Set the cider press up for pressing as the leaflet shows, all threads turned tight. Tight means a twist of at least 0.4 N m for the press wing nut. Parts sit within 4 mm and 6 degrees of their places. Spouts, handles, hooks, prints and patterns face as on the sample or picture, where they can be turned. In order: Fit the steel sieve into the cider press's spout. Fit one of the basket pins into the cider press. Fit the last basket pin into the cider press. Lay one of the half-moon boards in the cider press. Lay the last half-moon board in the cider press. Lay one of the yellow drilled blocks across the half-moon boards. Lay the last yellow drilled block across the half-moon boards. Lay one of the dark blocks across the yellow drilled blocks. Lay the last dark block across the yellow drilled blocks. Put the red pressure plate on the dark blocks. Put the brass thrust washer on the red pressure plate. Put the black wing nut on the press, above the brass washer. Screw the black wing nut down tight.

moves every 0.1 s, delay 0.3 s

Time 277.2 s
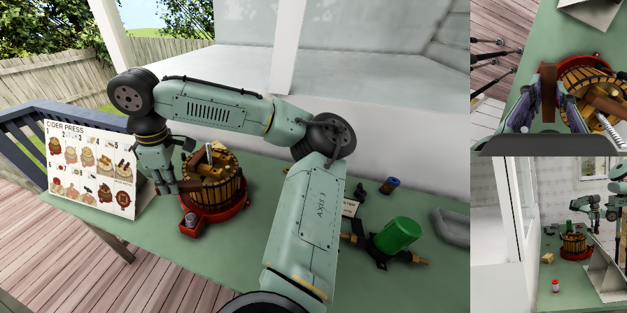C539 R461587328500600500486500599025e548551320 E522540

R515497514500481500500e509506497
R515498515501481500500e510504495
R516498515501482500500e511497492
R516498514500481500500e510499493
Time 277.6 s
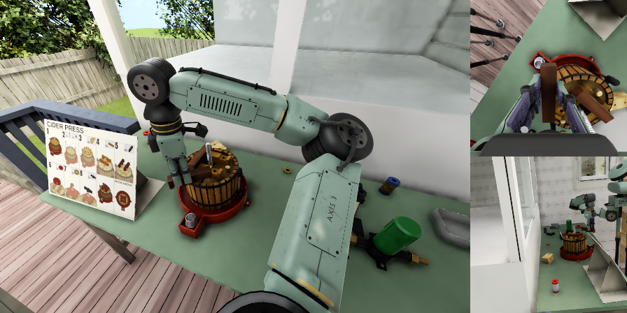C539 R467585334500600500459500591025e553551318 E522540

R515499514500481500500e510499493
R515500515500481500500e509496492
R516499515500482500500e508498494
R516499514501481500500e508499494
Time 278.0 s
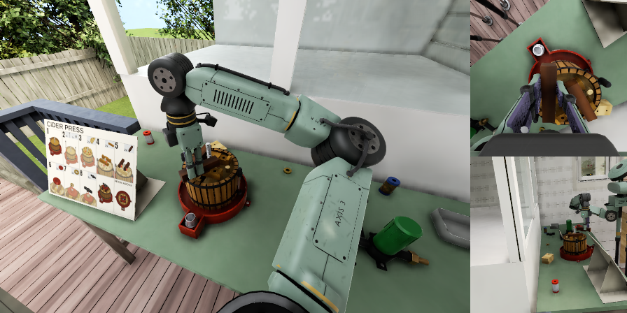C539 R474584340499600500436500577025e557551315 E522540

R515500515501481500500e508496492
R515501515501481499500e507499494
R515503514500484500500e505505498
R514505513500488500500e506502496
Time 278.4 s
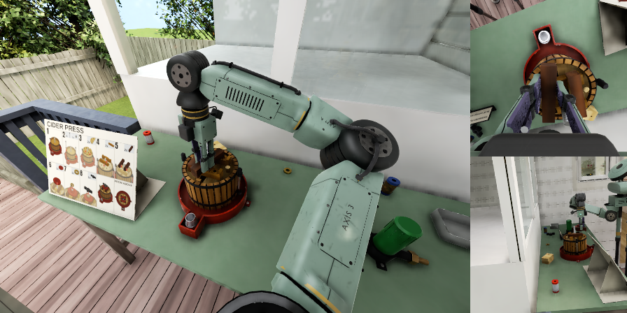C539 R481584346499600500417499556025e561550312 E522540

R509508509500493500500e506497494
R504509504e504495495
R501507500e502497497
R500503500
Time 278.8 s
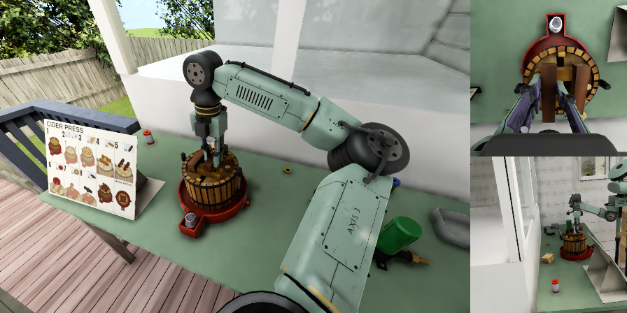C539 R486586351499600500408499539025e563551311 E522540

hold
hold
R500502500
R501505500
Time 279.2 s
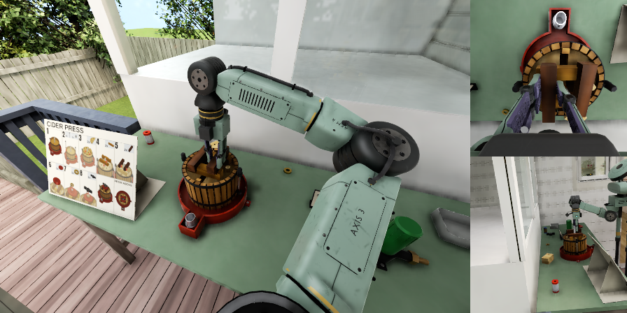C539 R487588352499600500407499537025e564550309 E522540

R501507500
R500506500
R500504500
hold
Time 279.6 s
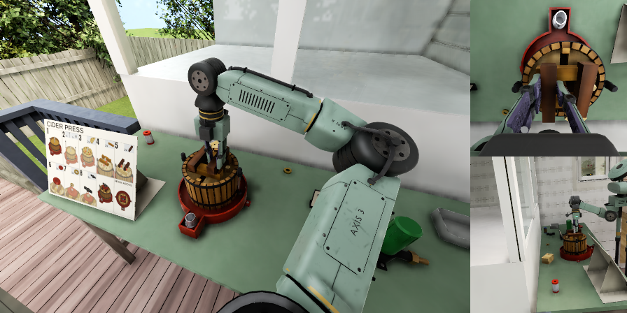C539 R487590352499600500407499537025e564551309 E522540

hold
hold
R500501501
R500503501500500500510
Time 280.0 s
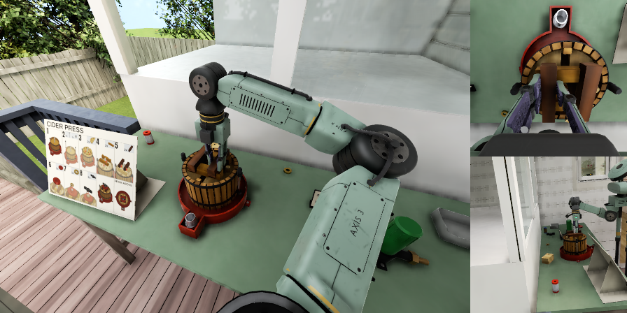C539 R487591352499600500407499537025e565551310 E522540

hold
hold
hold
hold
hold
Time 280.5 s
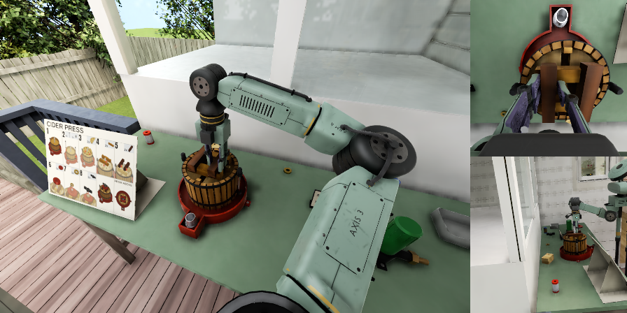C539 R487592353499600500407499537035e565552310 E522540

R500495500
R500489499
R502483497
R505481495500501500500e501489494
R511486489500502500500e508490488
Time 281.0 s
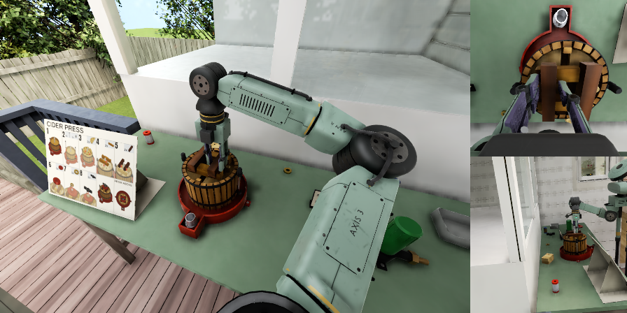C539 R487590353499600500407499537035e564551310 E522540

R518492482500503500523e516496483
R529500476500504500500e526503475
R538506473500506500500e533509468
R543510472499506500500e535512463
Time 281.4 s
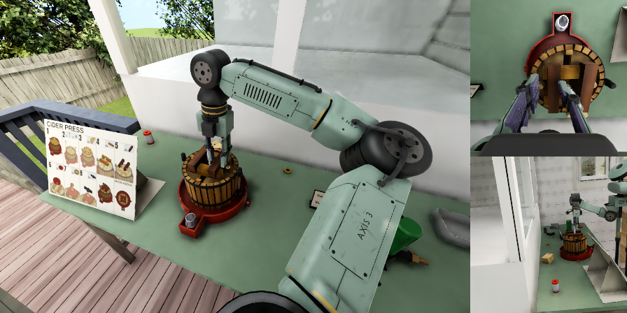C539 R491584349499600500408499539035e566548307 E522540

R545511472499506500500e534504453
R546511472499506500500e531498445
R546512472499507499500e528504446
R548513472499507499500e524504442
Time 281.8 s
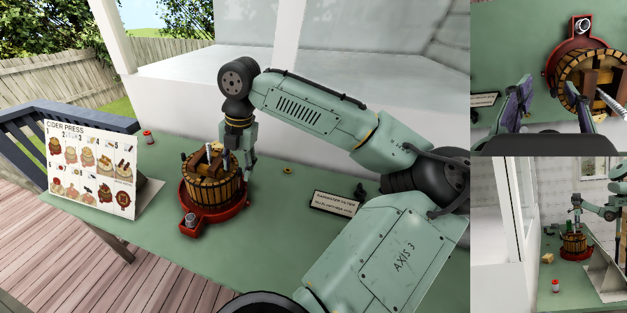C539 R509587336499600501412499547058e582551288 E522540

R547512473499506500500e519502439
R546512473499506500500e516508441
R546512473500506499500e510507441
R547513473500507499500e505504438
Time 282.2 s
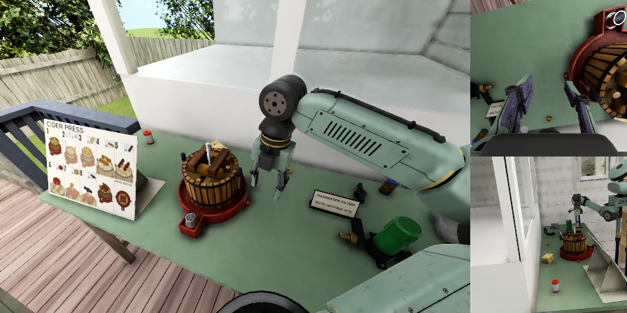C539 R529592324499600500417499555058e593552263 E522540

R546512472499507500500e501507441
R546512473499507500500e495502442
R546512473500506499500e491502445
R546511473500506499500e491509450
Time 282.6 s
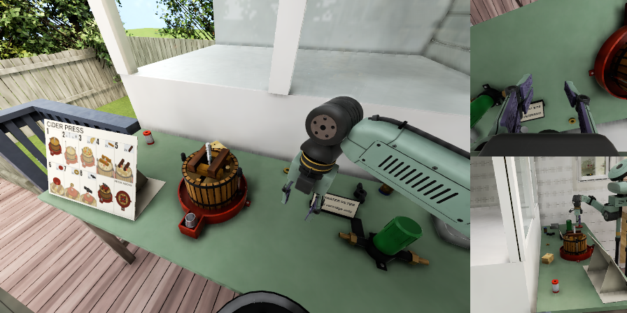C539 R549598313499600500423499563058e596556237 E522540

R547512472499506499500e488507453
R547512473499507500500e484500456
R546512473500507499500e484502462
R546512473500507499500e487510467
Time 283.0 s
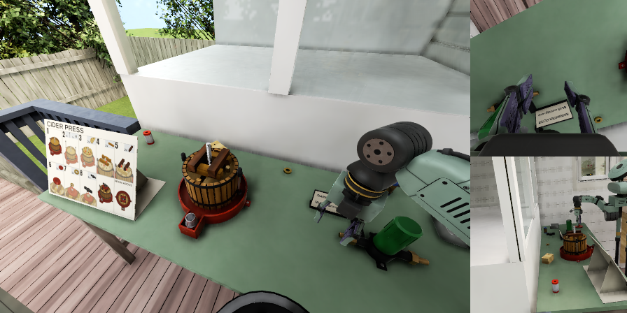C539 R569603301499600500429499570058e591559215 E522540

R546512473500506499500e489515473
R546512473500506499500e490515478
R546512473500507499500e490512480
R547512473499507499500e491511482
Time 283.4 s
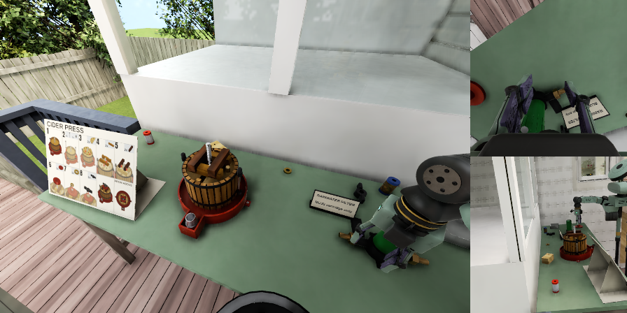C539 R588608289499600500436499577058e585562200 E522540

R547512473499506500500e493509487
R546512474500506500500e494509489
R547513473500507499500e496508493
R547513472500507499500e498508496
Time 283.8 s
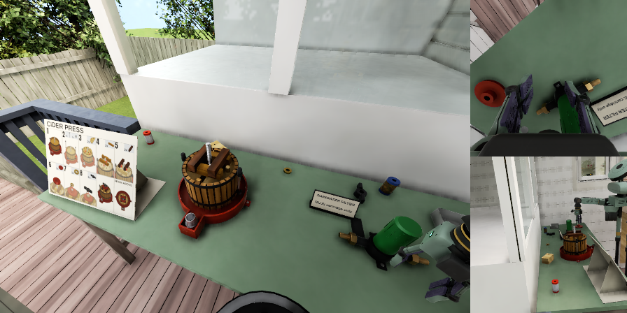C539 R606613279499600500443499582058e582566194 E522540

R547512473500507499500e500506499
R547512473500507499500
R546512474499506499500
R540510478499505499500
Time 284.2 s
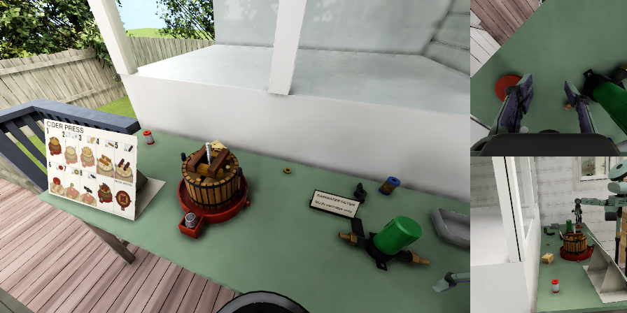C539 R625618267499600500451499587058e581570190 E522540

R533508483500504499500e504503505
R523505488500503499500e503500504
R515503493e502500503
R507502497e501499502
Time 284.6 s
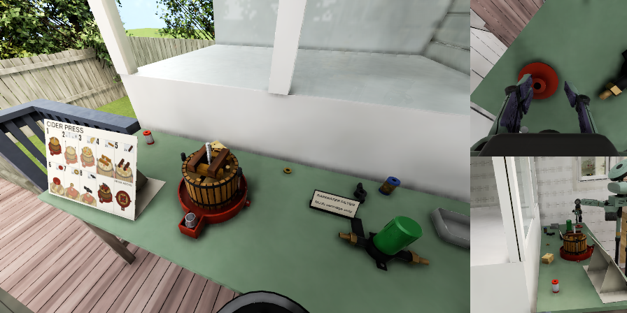C539 R645623255499600500459499591058e582574192 E522540

Re500500500
R500500501500500499500
hold
R500502500
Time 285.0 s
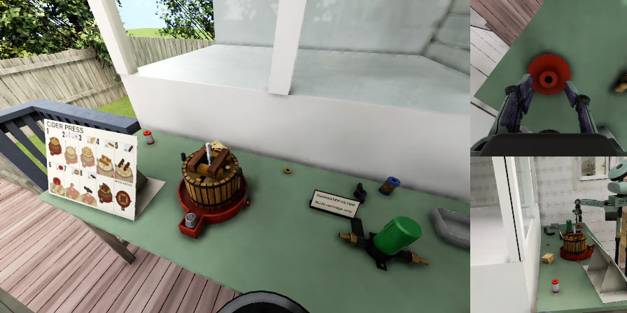C539 R649624253499600500460500592058e583573193 E522540

R500506500
R501512500
R501519501
R500521501
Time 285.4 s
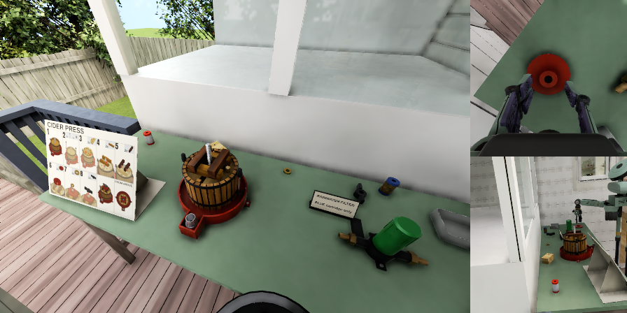C539 R649626253500600500460500592058e583575192 E522540

R500518501
R500513499
R500507500
R500502500
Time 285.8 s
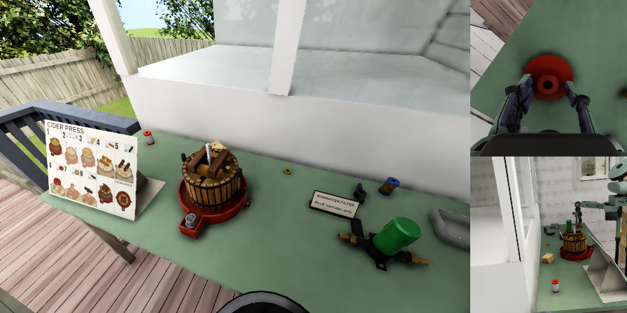C539 R649633254500600500460500592058e583579192 E522540

hold
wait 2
R500500500500500500470
hold
hold
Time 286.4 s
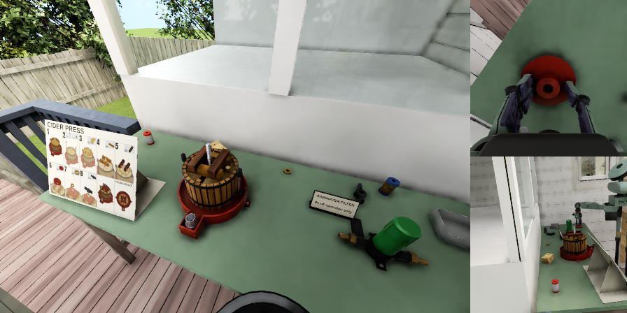C539 R649636254500600500460500592058e583581192 E522540

hold
hold
hold
hold
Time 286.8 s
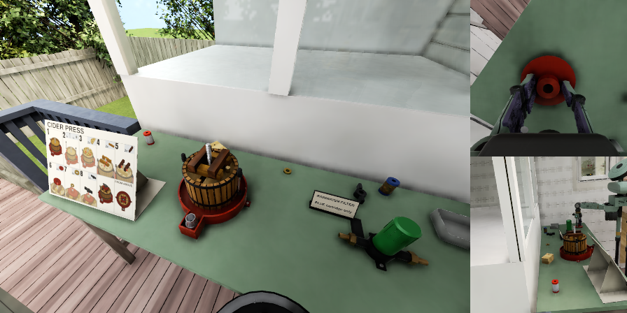C539 R649636254500600500460500592040e583581192 E522540

hold
hold
hold
R500494500
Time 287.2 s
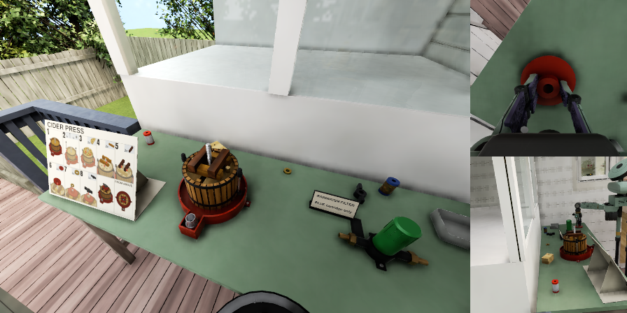C539 R649636253500600500460500592038e583581192 E522540

R499489500
R494482503e499487499
R486479507500501500500e497484497
R474475513
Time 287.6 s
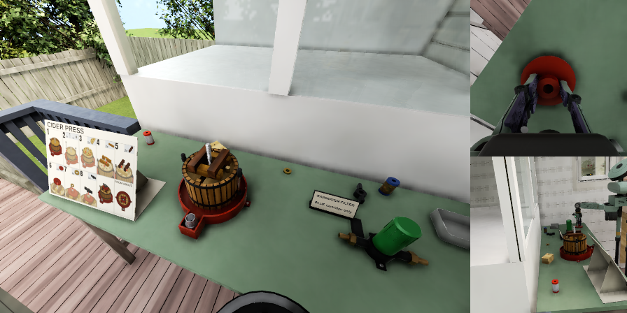C539 R649635253500600500460500592038e583581192 E522540

R463474518500501500500
R456476522500502500500e494490493
R453479524e495488495
R453480524500502501500e497488498
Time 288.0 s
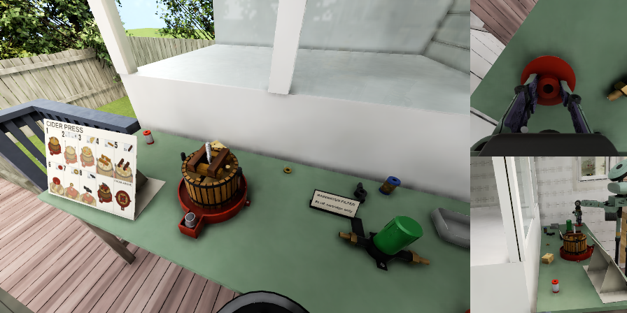C539 R641625257500600500461500592038e581575191 E522540

R451480525500502501500e499488501
R452480524500502501500e500487502
R451480525500502500500e502487505
R452481525500502500500e504487508
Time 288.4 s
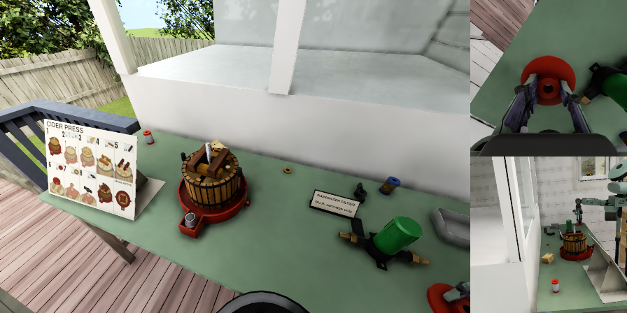C539 R621617267501600500464501593038e579570189 E522540

R452481525501502501500e505486511
R452480525501502501500e506483514
R452481524500502501500e507480518
R452481524500502501500e507478521
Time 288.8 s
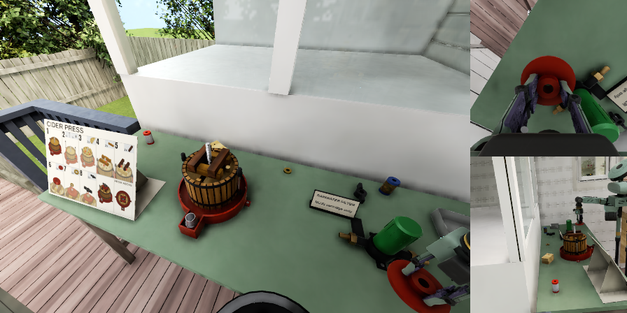C539 R601610278501600500467501594038e580565191 E522540

R451480525e507476524
R452480525500502500500e508476527
R453481525500502500500e507475531
R453481525501502501500e504473533
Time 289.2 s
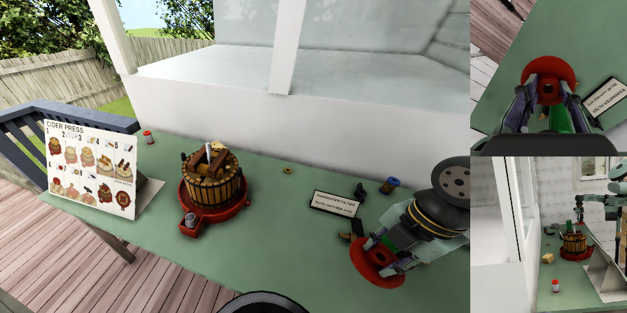C539 R578601289500600500470500595038e583554200 E522540

R451480525501502501500e508481539
R451480525e512489547
R451481526500502501500e514496554
R453480526500502501500e511497559
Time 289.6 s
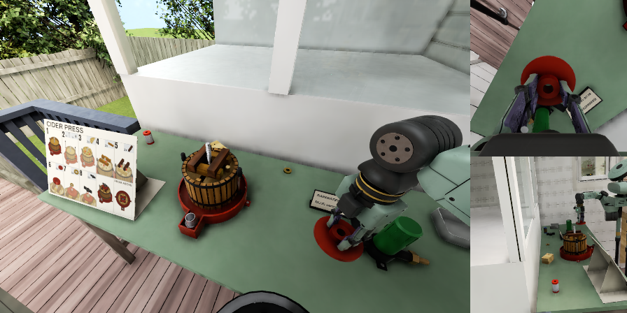C539 R561595298500600500472500596038e585546210 E522540

R452480526501502500500e506495562
R453480526501502500500e500494564
R452480528501502501500e495495567
R454480530500502501500e490495566
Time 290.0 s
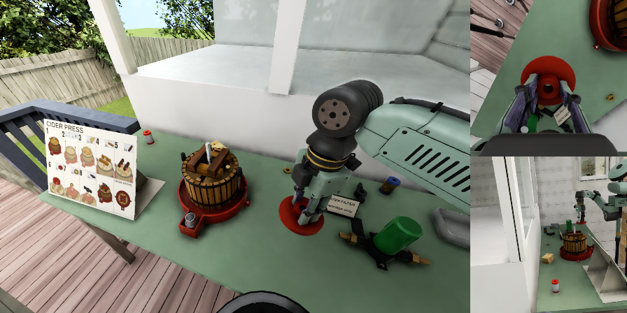C539 R540587309500600499475501597038e590542232 E522540

R457481530500502500500e484496564
R457481533501502500500e478493560
R459481534501502501500e474496557
R461481535500502501500e471494551
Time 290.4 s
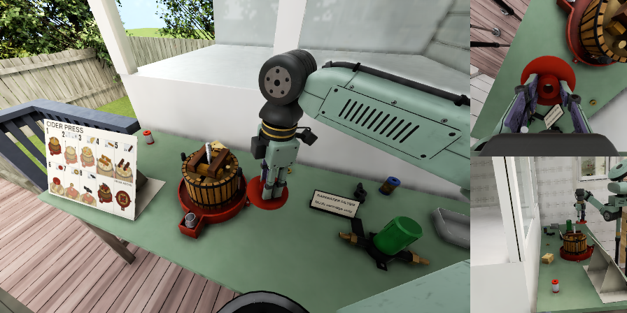C539 R520579321500600499478501598038e588539260 E522540

R462481538500502500500e466490545
R464482539501502500500e464496545
R464482540
R466486540501502500500
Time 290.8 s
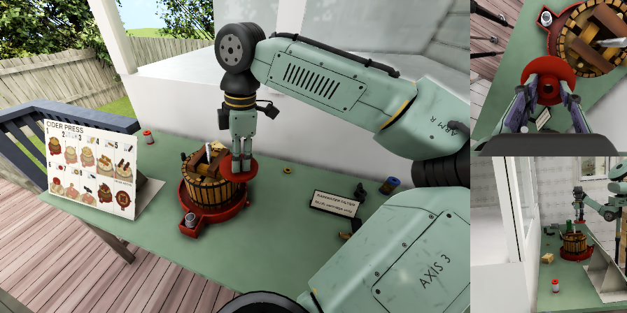C539 R503572335500600499481501598038e577537285 E522540

R469490537501502500500
R475497530
R481504523501501501500e480500514
R490509514e491501507
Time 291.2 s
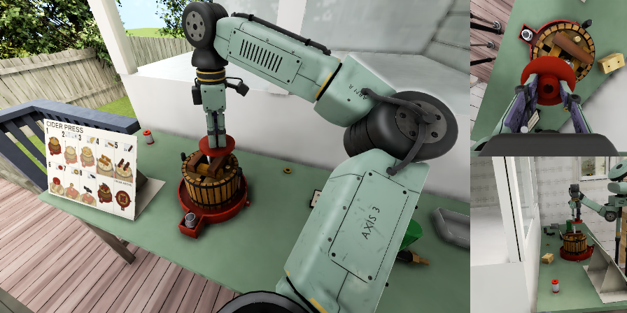C539 R488566352500600499484501599038e560535303 E522540

R497510506
R500506502
hold
hold
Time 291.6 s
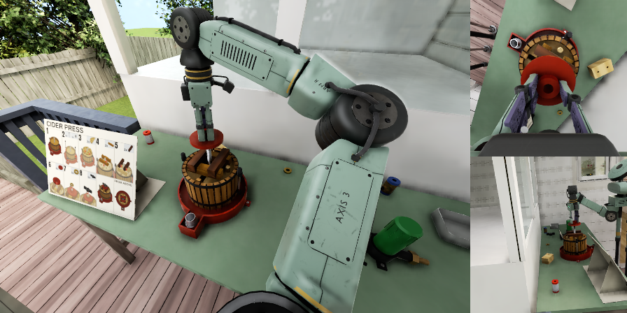C539 R481569361500600500485500599038e551535311 E522540

hold
hold
hold
R501498499
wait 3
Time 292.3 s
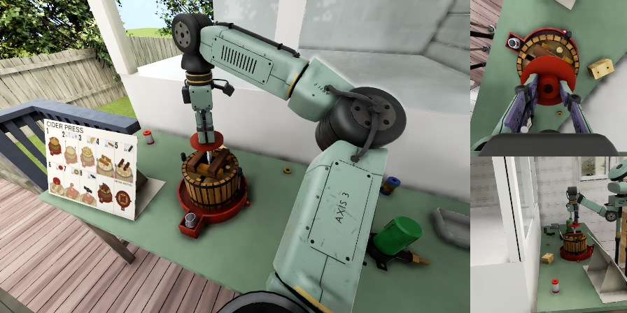C539 R481570361500600500485500599038e551536311 E522540

R500501500
R500504500
R500506499500500499500
R500508499
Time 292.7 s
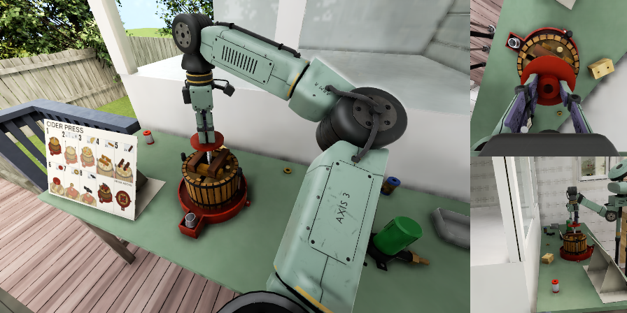C539 R481570361500600500485500599038e551536311 E522540

R500513499
R500518500e506508501
R500521500e505507501
R500520500e505507501
